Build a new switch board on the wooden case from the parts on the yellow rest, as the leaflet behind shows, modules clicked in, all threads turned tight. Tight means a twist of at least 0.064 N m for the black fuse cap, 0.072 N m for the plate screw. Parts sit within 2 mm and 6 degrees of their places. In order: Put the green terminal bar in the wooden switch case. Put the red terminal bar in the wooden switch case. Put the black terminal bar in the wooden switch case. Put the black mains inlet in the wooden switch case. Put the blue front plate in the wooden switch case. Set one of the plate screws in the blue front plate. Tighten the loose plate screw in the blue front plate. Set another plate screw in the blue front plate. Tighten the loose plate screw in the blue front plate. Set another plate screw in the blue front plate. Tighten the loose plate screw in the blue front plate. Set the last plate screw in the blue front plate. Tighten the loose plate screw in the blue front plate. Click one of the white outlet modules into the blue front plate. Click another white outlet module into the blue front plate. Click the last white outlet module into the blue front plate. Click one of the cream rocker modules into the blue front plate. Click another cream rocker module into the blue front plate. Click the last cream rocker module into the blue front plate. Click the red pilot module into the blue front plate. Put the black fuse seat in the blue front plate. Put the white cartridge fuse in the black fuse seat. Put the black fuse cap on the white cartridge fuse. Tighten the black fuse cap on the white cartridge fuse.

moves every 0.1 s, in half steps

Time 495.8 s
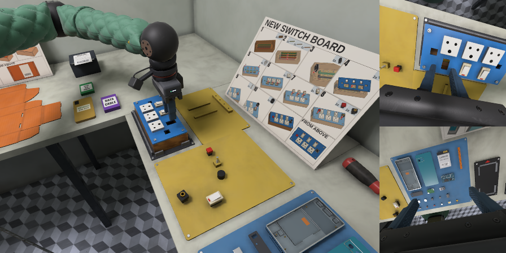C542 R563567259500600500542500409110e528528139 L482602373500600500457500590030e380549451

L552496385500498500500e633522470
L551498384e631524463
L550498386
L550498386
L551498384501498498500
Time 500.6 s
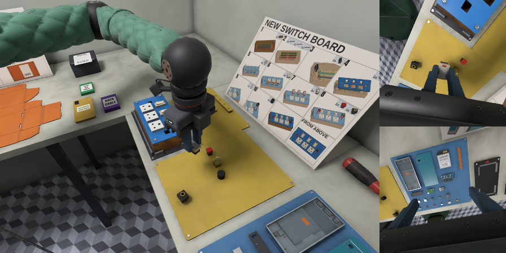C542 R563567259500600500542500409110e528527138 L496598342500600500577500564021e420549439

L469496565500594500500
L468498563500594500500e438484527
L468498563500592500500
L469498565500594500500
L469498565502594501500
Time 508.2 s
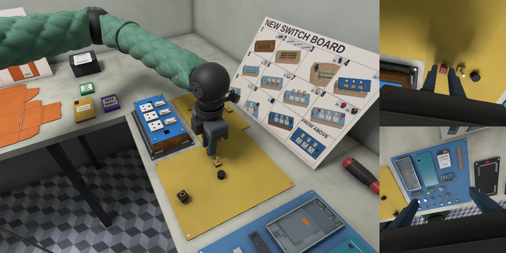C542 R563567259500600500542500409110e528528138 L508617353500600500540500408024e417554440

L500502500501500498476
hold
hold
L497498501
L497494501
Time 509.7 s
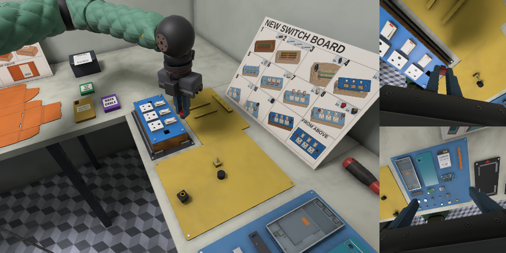C542 R563566259500600500542500409110e528528138 L488598375500600500587500451015e387544451

L416498591500422500500
L416498591500422500500e375488512
L417500586500424500500e384484504
L420502585500426500500
L430508573500436500500
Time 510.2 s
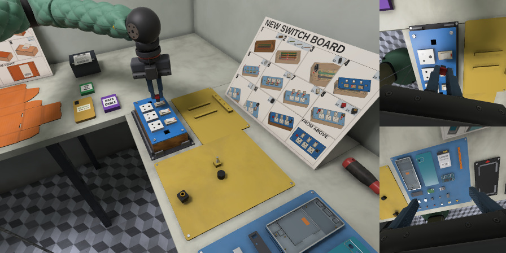C542 R563566259500600500542500409110e528528138 L467599398501600500598499518015e353540453

L444516557501450503500
L465528534501470503500
L485534514500488500500
L497524503500496500500
hold
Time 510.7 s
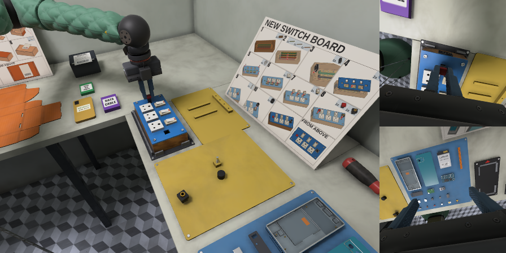C542 R563567259500600500542500409110e528528139 L459605407500600500591500542015e341541452

L499496497
hold
hold
hold
L501498496
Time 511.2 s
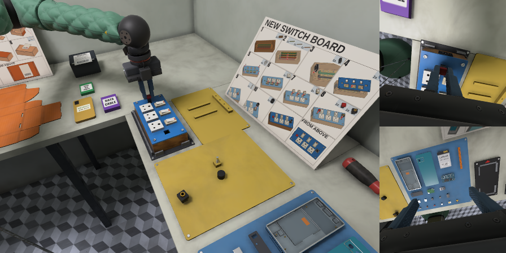C542 R563566259500600500542500409110e528528139 L459605407500600500591500542015e341540452

L502496494
hold
hold
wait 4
L498500499
L498502499
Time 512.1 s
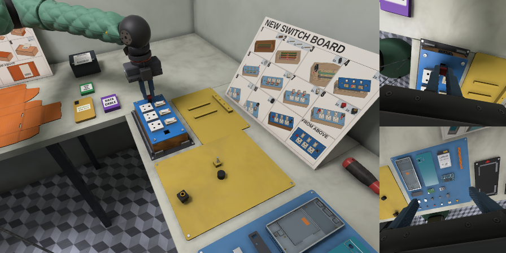C542 R563567259500600500542500409110e528528139 L459605406500600500591500542015e342541452

L498504499
L498506499
L498510499
L499510497
L499510497
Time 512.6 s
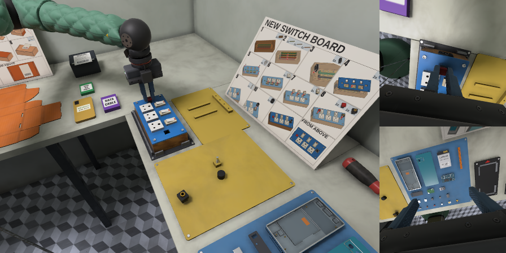C542 R563566259500600500542500409110e528528139 L459608406500600500591500542015e342541452

L499512497
L499514497
L499514497
L499516497
L499520497
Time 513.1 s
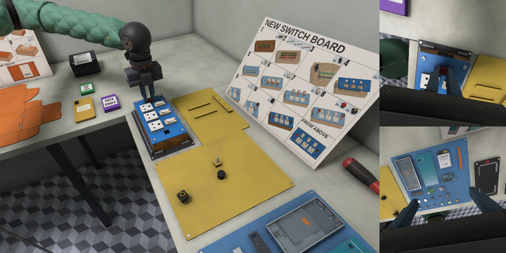C542 R563567259500600500542500409110e529528139 L459610406500600500591500542015e342542452

L499518497
L499522497
L498498499500500500500
hold
hold
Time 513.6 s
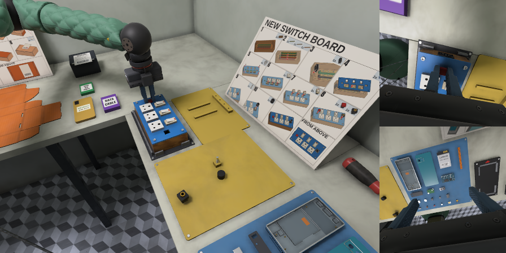C542 R563567259500600500542500409110e529528139 L459610406500600500591500542015e342542452

hold
hold
hold
L499496497
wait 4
L499496497500500500510
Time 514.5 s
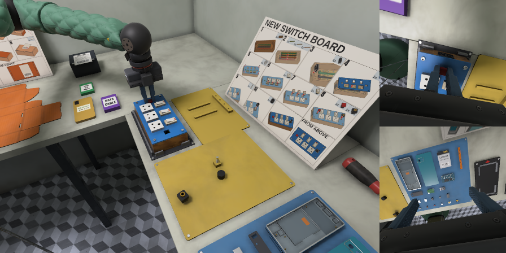C542 R563566259500600500542500409110e528528139 L459610406500600500591500542015e342542452

L499496497500500500506
hold
hold
L499486497
L500468494
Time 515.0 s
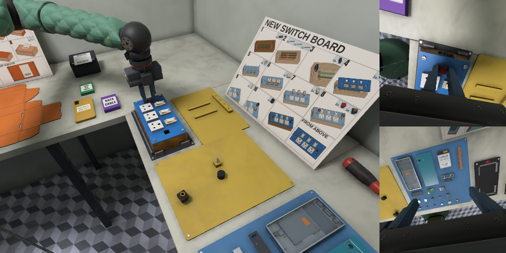C542 R563566259500600500542500409110e528528139 L459609406500600500591500542021e342542452

L507456473500498500500
L520458437500496500500
L531472405500494500509
L538486388500492500500e611520504
L540494383500492500500e620518501
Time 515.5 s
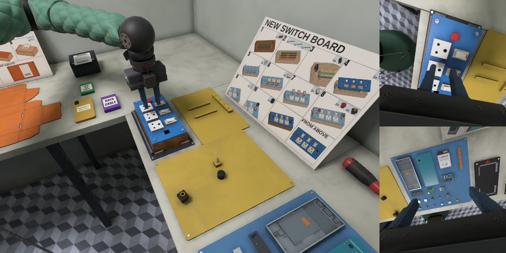C542 R563567259500600500542500409110e528528139 L466602386500600500588500547030e356544453

L540496378500492500500
L539496382500492500500
L539498380500490500500
L539498382500490500500e636524475
L537498380498492499500e637522465
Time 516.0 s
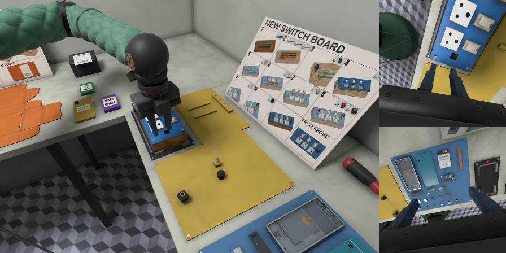C542 R563567259500600500542500409110e528528139 L477601356500600501584500554030e390549450

L539496382498492499500e636524456
L539498380500492500500e638526448
L537502386501492498500e630522443
L536508390499492497500e618524439
L529520404498492499500
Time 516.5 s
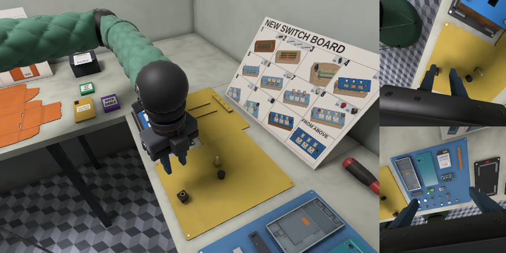C542 R564567259500600500542500409110e528528138 L487603325500600500580500560030e424554436

L520538429
L513548456500496500500
L505548480
L499534496
L497516501
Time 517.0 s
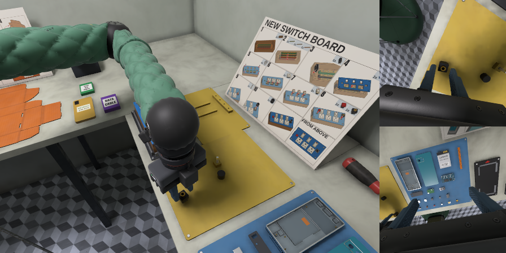C542 R563567259500600500542500409110e528528139 L490614317499600500579500562030e433562429

hold
hold
L498498499
hold
hold
L494498504
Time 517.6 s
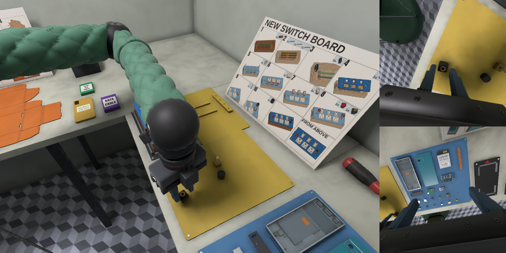C542 R564567259500600500542500409110e528528139 L490614317500600500579500562030e433563429

hold
hold
hold
L500500500
L500506500
L498514499
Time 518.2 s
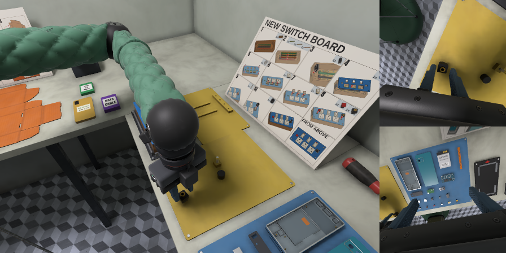C542 R564567259500600500542500409110e528528139 L490615317500600500579500562030e433563429

L497520501
L497516501
L497506501499500497470
hold
L497496501500500500500
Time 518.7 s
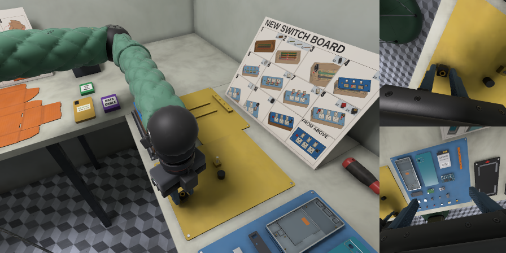C542 R563567259500600500542500409110e528528139 L490618317500600500579500562025e432565429

hold
L498494499
L498476499
L497454503
L493430514500502500500
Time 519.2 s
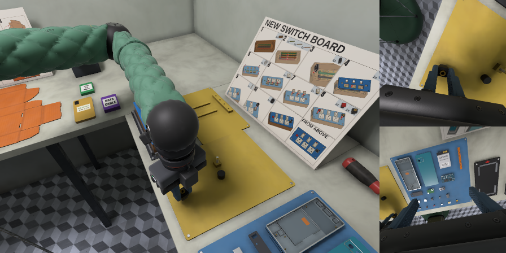C542 R564567259500600500542500409110e528528139 L490614318500600500579500562021e433563429

L489420532500504500500e481452525
L483426562500508500500
L473444590500512500500
L468470612500516500500
L466488622500516500500
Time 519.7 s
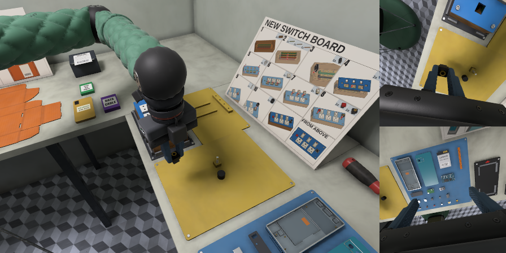C542 R563567259500600500542500409110e528528139 L485598335501600500584500555021e416552440

L466498622500516500500
L468500618500516500500e380482541
L471508608502514501500e394486531
L477516585502512501500e419494521
L486528552
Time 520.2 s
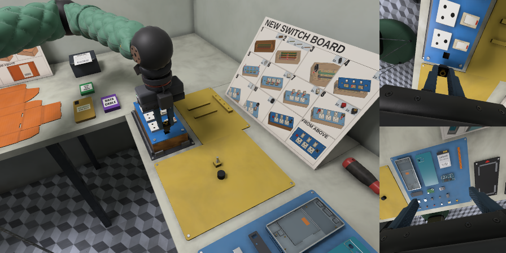C542 R563566259500600500542500409110e528528138 L478600363500600500590500543021e387548450

L493536525
L496526505
L497508501500500500500
hold
hold
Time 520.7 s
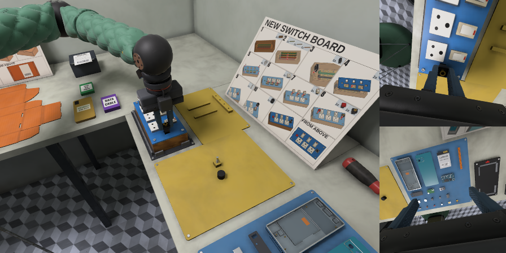C542 R563567259500600500542500409110e528528139 L477605367500600500591500542021e383549451

hold
hold
L501498498
hold
hold
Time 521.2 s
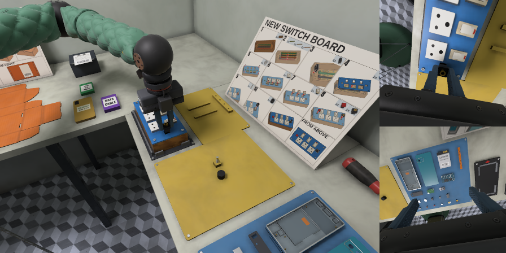C542 R563567259500600500542500409110e528528139 L478605367500600500591500542021e383549451

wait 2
L498502499
L498506499
L498508499
L498508499
L497510501
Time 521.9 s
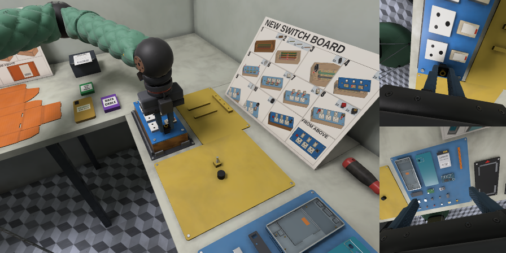C542 R563567259500600500542500409110e528528138 L478607367500600500591500542021e383550451

L498510499
L498510499
L498508499
L498510499
L498510499
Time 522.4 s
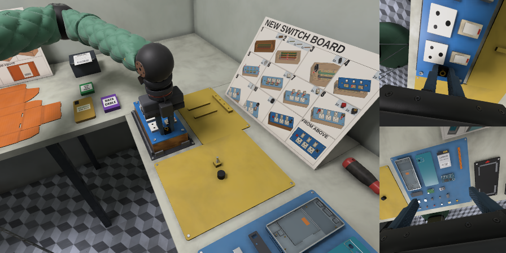C542 R563567259500600500542500409110e528528138 L477610367500600500591500542021e383551450

L498512499
L498518499
L498522499
L500498500
L498498499
